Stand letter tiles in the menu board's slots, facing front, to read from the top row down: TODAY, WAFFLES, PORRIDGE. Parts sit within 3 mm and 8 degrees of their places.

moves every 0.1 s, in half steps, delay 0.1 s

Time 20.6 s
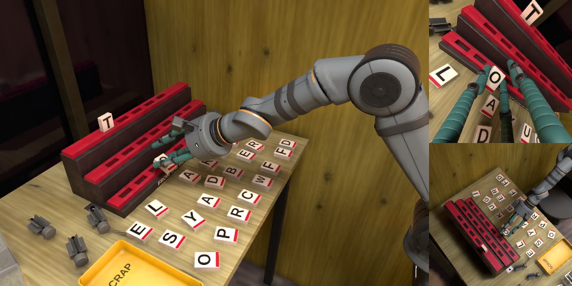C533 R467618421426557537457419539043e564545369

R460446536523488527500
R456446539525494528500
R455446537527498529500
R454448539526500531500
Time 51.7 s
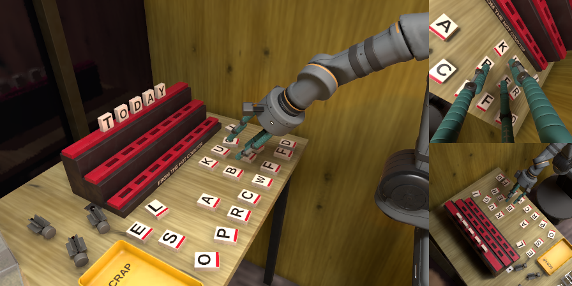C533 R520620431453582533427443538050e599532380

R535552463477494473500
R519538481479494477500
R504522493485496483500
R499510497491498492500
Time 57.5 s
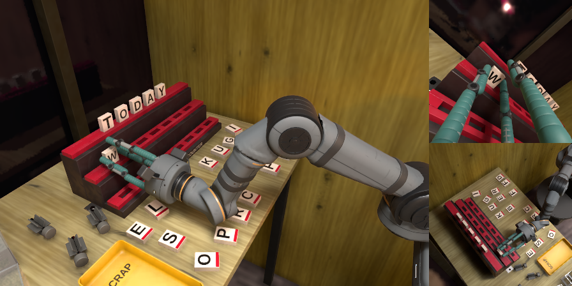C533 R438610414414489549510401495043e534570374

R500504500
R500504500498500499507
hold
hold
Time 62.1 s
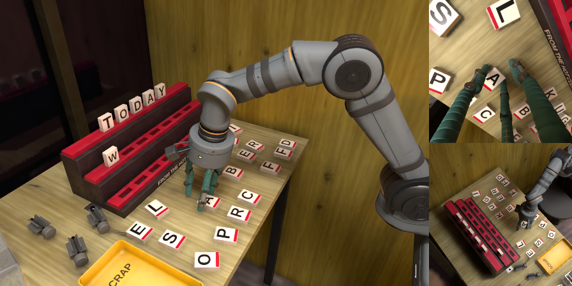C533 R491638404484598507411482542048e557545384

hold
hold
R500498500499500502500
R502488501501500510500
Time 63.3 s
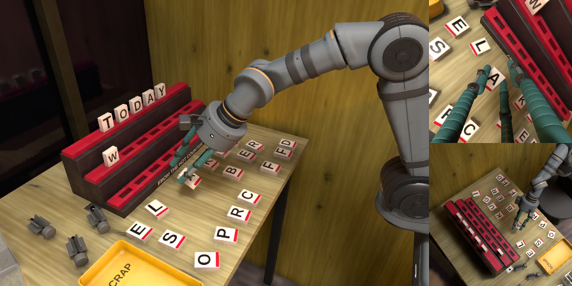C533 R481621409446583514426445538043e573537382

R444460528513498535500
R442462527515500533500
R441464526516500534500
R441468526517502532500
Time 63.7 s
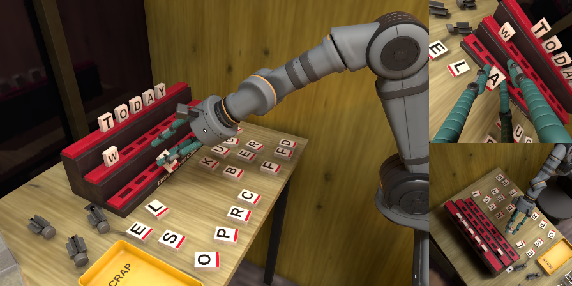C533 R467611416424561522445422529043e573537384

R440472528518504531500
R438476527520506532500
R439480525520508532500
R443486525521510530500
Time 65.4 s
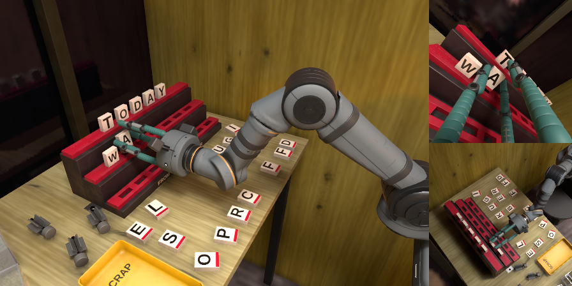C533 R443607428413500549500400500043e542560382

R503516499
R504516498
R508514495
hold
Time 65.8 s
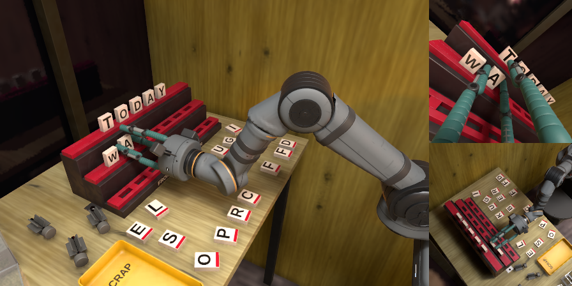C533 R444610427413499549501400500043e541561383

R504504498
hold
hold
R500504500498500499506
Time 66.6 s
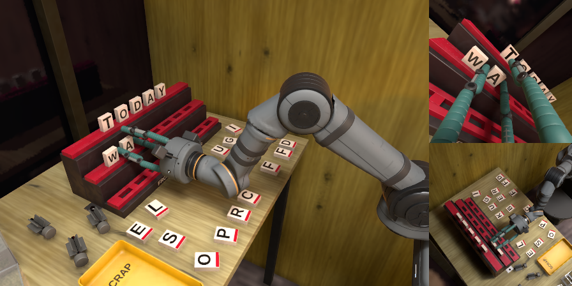C533 R445611427413499549501400501049e540562382

R514492493494500487500
R531484484488500478500
R548478481484498473500
R561480487481496471500
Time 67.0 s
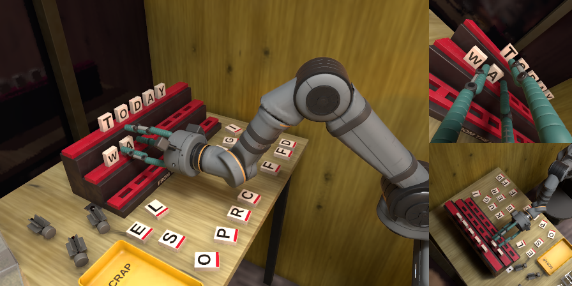C533 R449608425414512549490401507049e546554381

R578490500482496472500
R594500508484496473500
R598510513484496473500
R598514518484498473500
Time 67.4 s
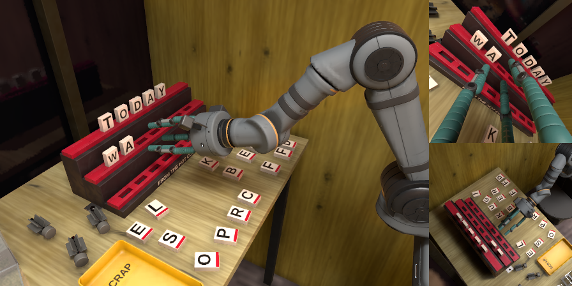C533 R468607424417536543469407519049e566540380

R599518520484500473500
R599522520486500474500
R598524522486500474500
R596526524485502471500
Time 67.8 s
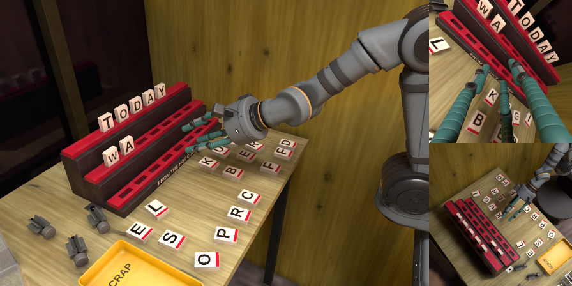C533 R487610428424553538454415527049e585533382

R596526524485502471500
R596530524487502473500
R598534525487502473500
R595536523487502473500
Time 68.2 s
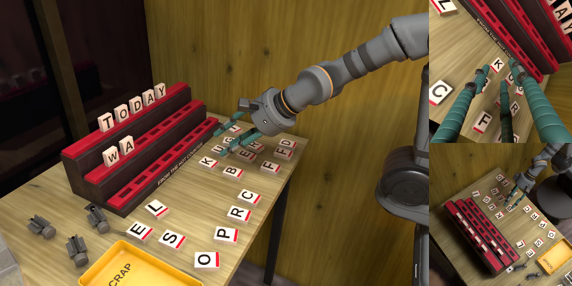C533 R511617433439573532437431537049e598532384

R592538523486500470500e524500525
R589542524486500470500
R573546523486502470500
R552544515484500469500
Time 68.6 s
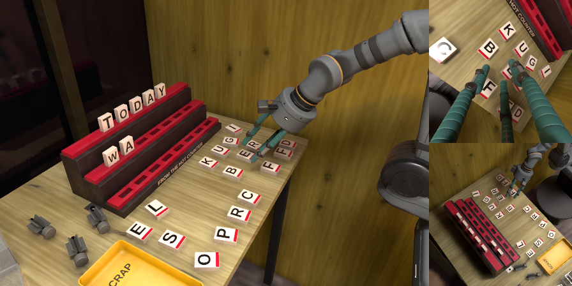C533 R531625437456587523425450543049e604532388

R530534509487500473500
R512522508491500480500
R502510501496500488500
R500504500
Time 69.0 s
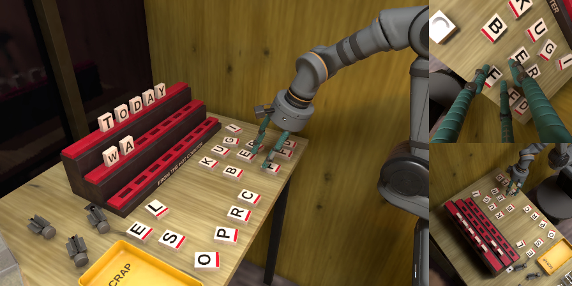C533 R536631439471595515418467547049e597532395

hold
R500500500
R498502499502500501504
R498514499500502500500
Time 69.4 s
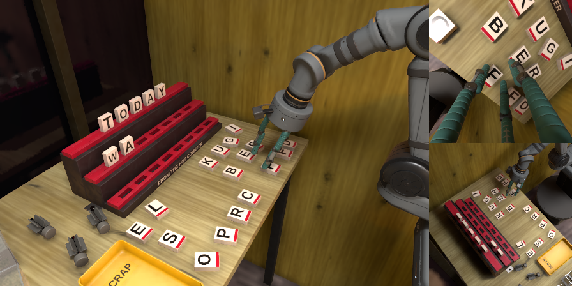C533 R536632439473595515417469547049e596533395

R500524500
R499524502
R500516500
hold
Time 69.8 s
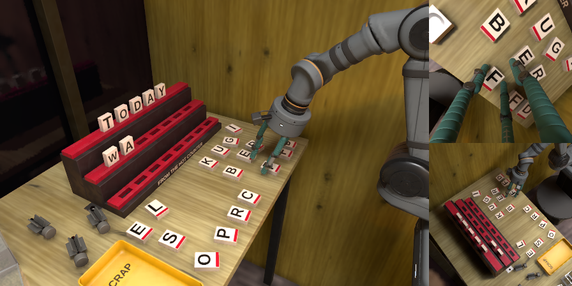C533 R536636439474595515417470548053e594533397

R500502500
hold
hold
R500500500500500500488
hold
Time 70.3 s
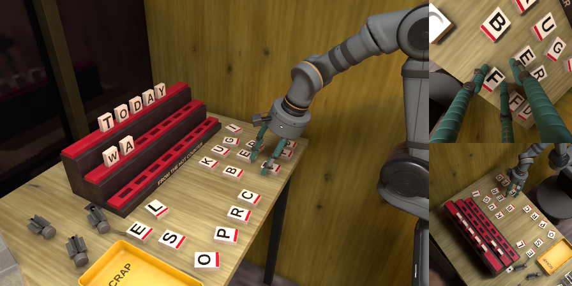C533 R536637439473595515418469548053e594533397

hold
hold
hold
hold
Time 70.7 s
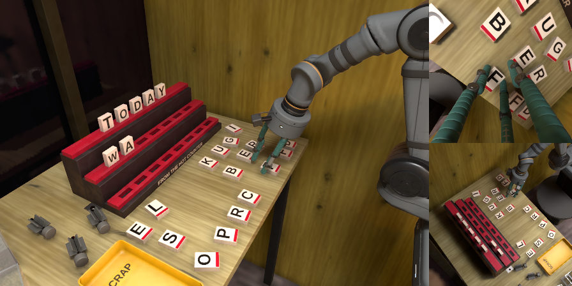C533 R536637439473595515418469548043e593533397

R500496500501500503500
R498482499507500512500
R489464498511500519500
R462448497516500527500
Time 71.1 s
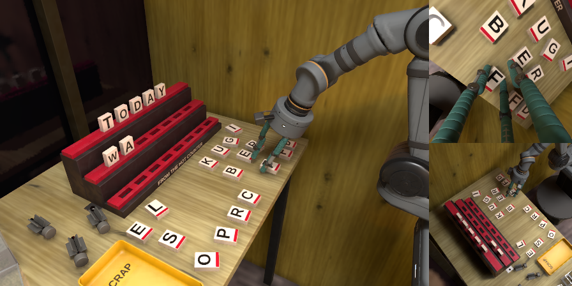C533 R536634439468593519420463546043e596533395

R432440499518500531500
R412442501517500532500
R403446500519500533500
R398452499519500533500
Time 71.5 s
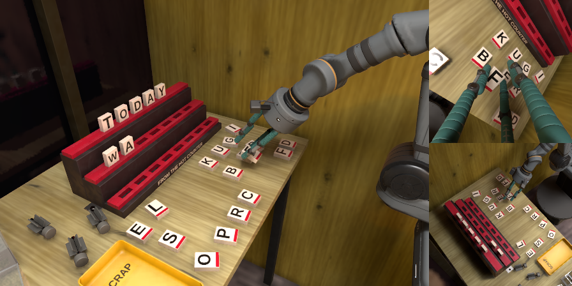C533 R520622439448580530431440540043e601532388

R394456499519500533500
R393460500519500533500
R393462500520500536500
R392464498520500536500
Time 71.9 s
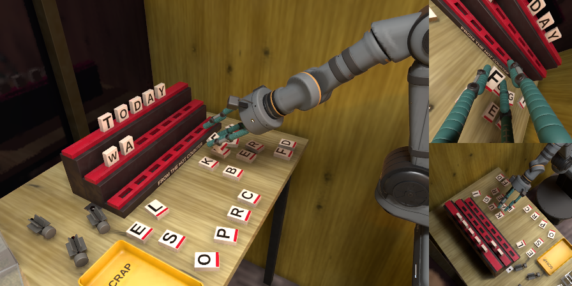C533 R497612439430559541449419530043e592533387

R394468499521498535500
R390472498521498535500
R390474501518500535500
R393482500519500533500
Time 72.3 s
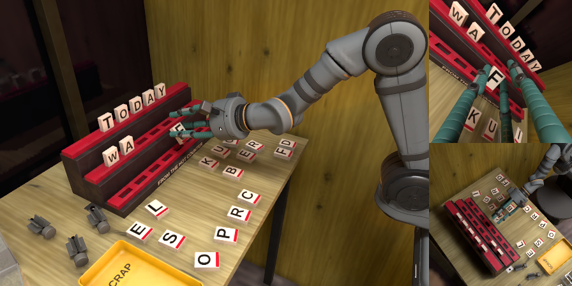C533 R473605439418533547471406517043e574537389

R401490503521498535500
R419500505521498535500
R441510503519500533500
R466514502515500529500
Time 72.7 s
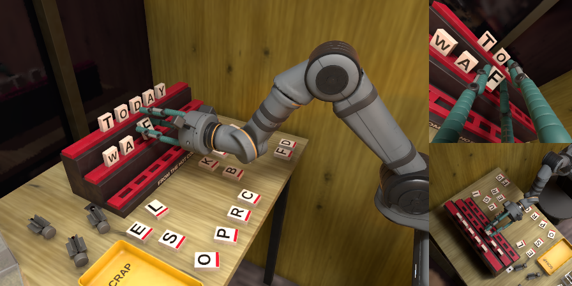C533 R453603440413505550496400502043e553551392

R486516500512500522500
R498510503507500512500
hold
hold
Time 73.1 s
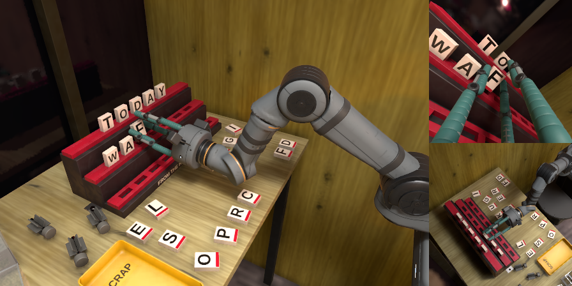C533 R450606440414490549509401495043e543563394

hold
R500508500
R501514498499498502500
R501516498
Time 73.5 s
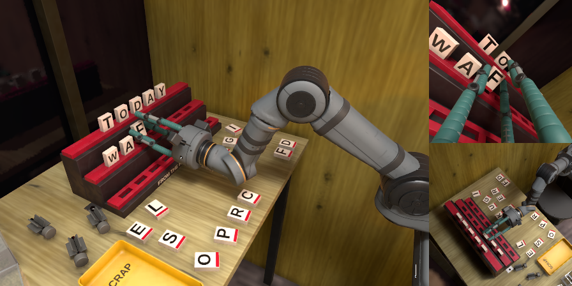C533 R450607440414490549509401495043e542563394

R503516499
R507514497
R510514495
R508510495
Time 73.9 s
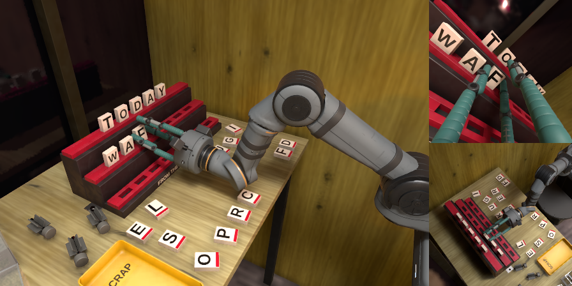C533 R451610439413489549510401495044e541565395

hold
hold
R500504500498500499506
hold
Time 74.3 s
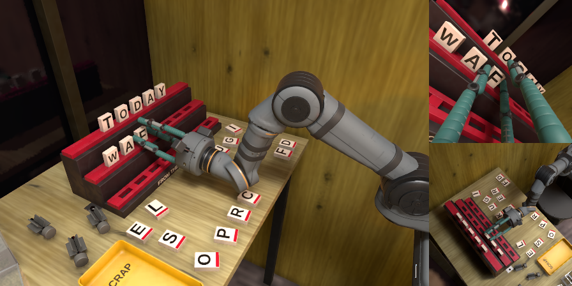C533 R452610439413488549510401495043e541566395

hold
hold
R501496498499500497500
R514490493493500488500
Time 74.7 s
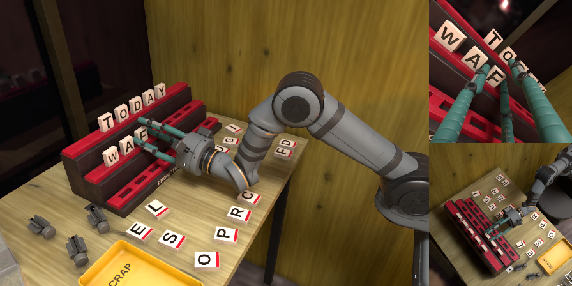C533 R452611439413490549510401496049e541566395

R529486485489500481500
R523488486491500485500
hold
hold
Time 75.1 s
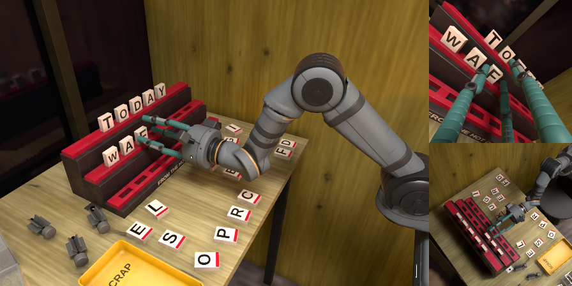C533 R457608437413501549500400502049e547556392

hold
hold
hold
R511494498496500491465
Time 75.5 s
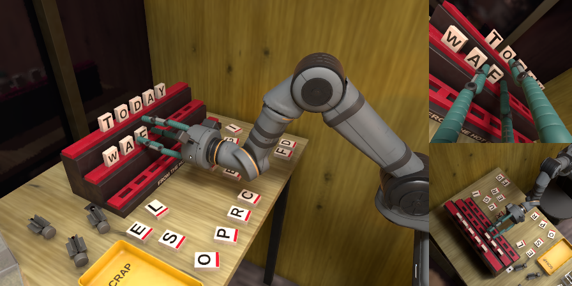C533 R456609437413501549499400502049e547556392

R530486493492500479500
R560484496489498472500
R583494503487498468500
R598504513484500466500
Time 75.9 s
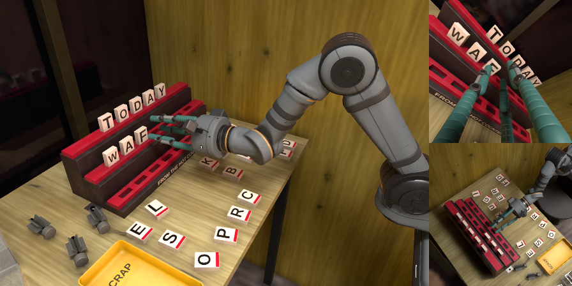C533 R465606436414518548484402508035e558546390

R606510516484500466500
R606514520485500467500
R604518524485500467500
R604522524485502464500
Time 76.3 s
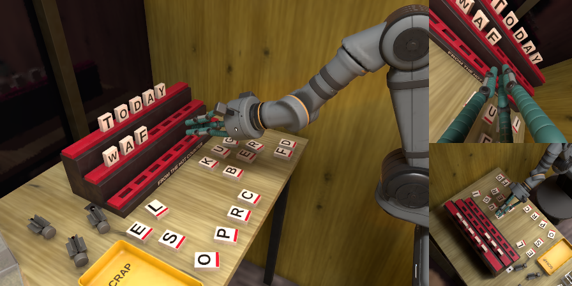C533 R488609439422544544460410519014e581535389

R605524525485504464500
R603526525484504466500
R603528528484504466500
R603530528484504466500
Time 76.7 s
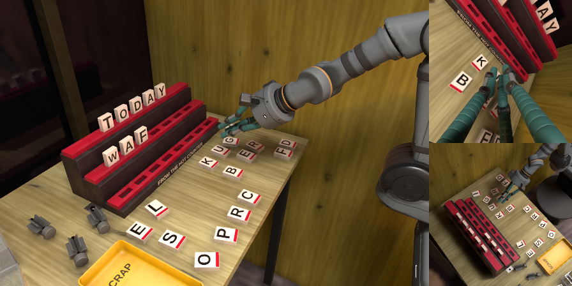C533 R511614444437567539440426529014e598532389

R603532528484504466500e534498524
R600534529483502468500e528500534
R599538530480502468500
R591540525480502468500
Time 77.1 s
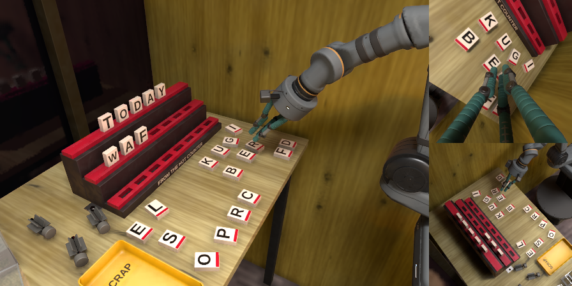C533 R534621450456584531425447538014e606532393

R583542522479502470500
R564542519477502469500
R542538515476502470500
R522530510480502475500
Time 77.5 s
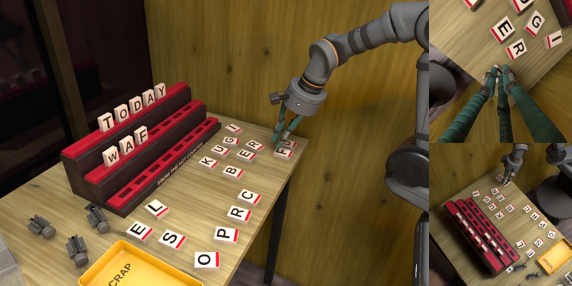C533 R550629454477596515416472546014e604533402

R510520504486502484500
R502508501494502491500
hold
hold
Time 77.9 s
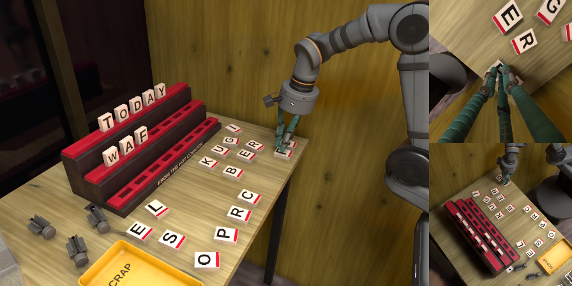C533 R552633455487599507414486549014e597535411

hold
R500508500
R498516499
R500514500500498500500
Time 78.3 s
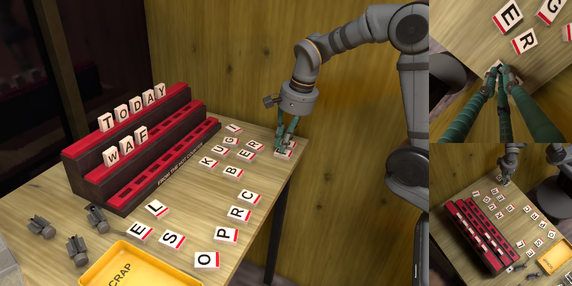C533 R552634455488599507414486549014e597535411

R500508500
R500504496500502500500
R499504490
R500504488500502500500
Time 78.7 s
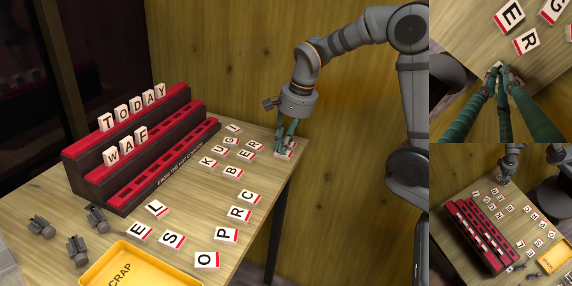C533 R552635454488599507414486549014e597535411

R500504488500504500500
hold
R500502496
R499492497
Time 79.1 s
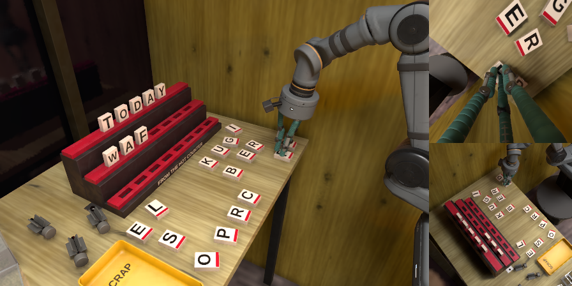C533 R552635453488599508415486551014e597535409

R499484497
R500486500
hold
hold
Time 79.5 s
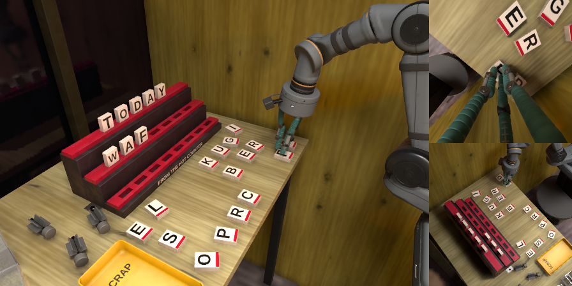C533 R552633452488599507415486551014e598535408

hold
R493498503503498507539
R487496506507498514500
R486494507509498515500
R487494509507498514500
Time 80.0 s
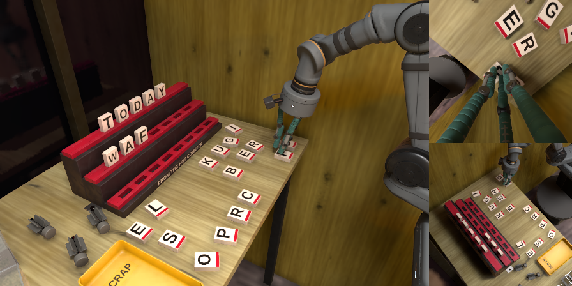C533 R550633453483598510415480549018e599534407

R491498506505498510500
R499500502
hold
hold
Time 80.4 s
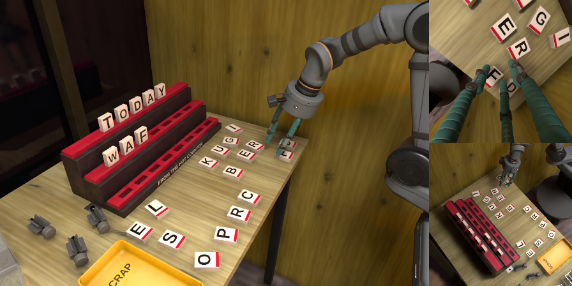C533 R548632454475596514417472547052e602533406

R500514500
R500526500
R500524500
R500516500
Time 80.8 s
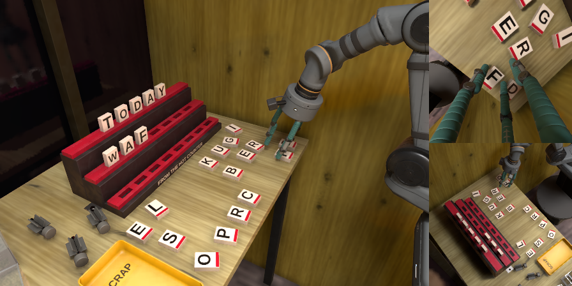C533 R549634454476596513417472547053e601534407

hold
hold
hold
R500500500500500500488
hold
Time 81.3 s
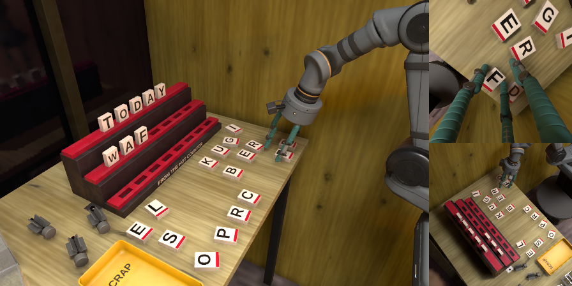C533 R549637454476596514417472548053e600534408

hold
hold
R500498500
R497484501507502507500
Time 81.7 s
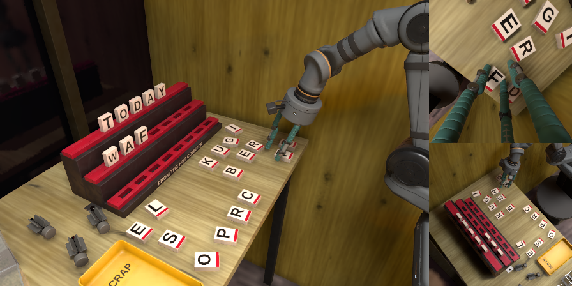C533 R548637454475596514417472548043e600534408

R491468499514502516500
R467452496518502524500
R440444497519502529500
R418446495519504529500
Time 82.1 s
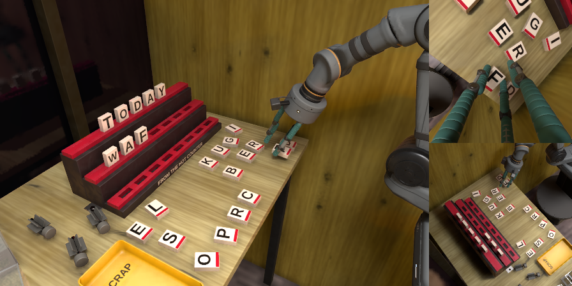C533 R545631454466591523421459545043e605532401

R408450496519504529500
R403454495519502529500
R402458497519502529500
R401462496520502532500
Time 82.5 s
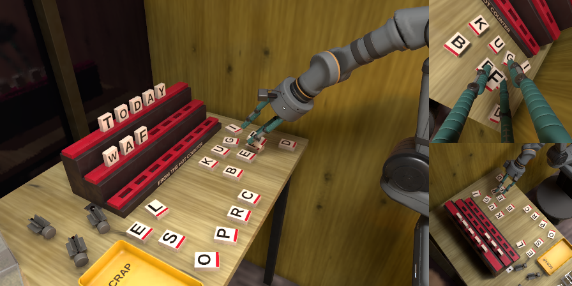C533 R526619453448577536434436539043e603532395

R399464495520502532500
R399466495517502532500
R396468495517500532500
R398470496519498533500
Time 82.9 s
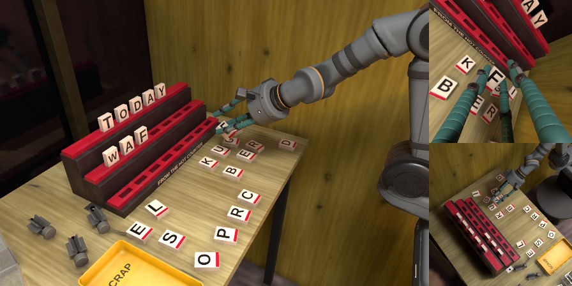C533 R504611452433557547451418530043e593533394

R398474496519498533500
R395478497517498532500
R395482497517496532500
R402488497517494532500
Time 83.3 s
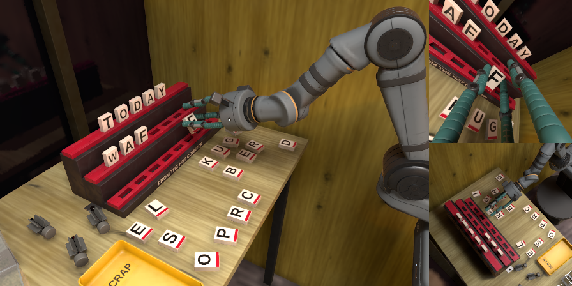C533 R481605452421533552473405518043e576538397

R413494499518494531500
R430504502518494531500
R448512503518494531500
R472516503516496527500
